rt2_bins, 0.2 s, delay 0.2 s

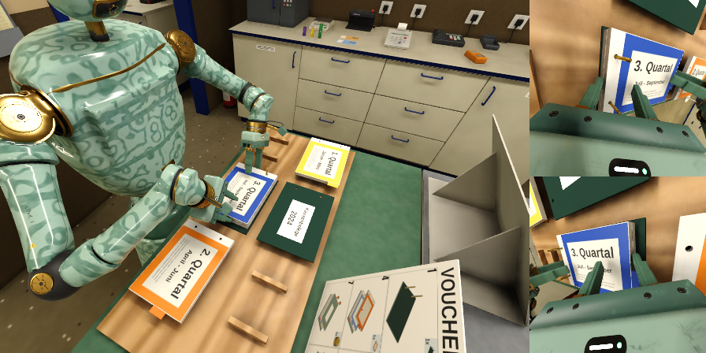R 442 -70 50, 23 48 -85, 12 -88 -47, 52. L 424 106 49, 14 -50 -85, -8 -86 50, 51. Base. Camera 702 -408 609, -29 63 -72, 90 43 2

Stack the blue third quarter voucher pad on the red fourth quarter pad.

0 128 127 128 128 128 128 138 128 130 128 128 128 128 140 128 128 128
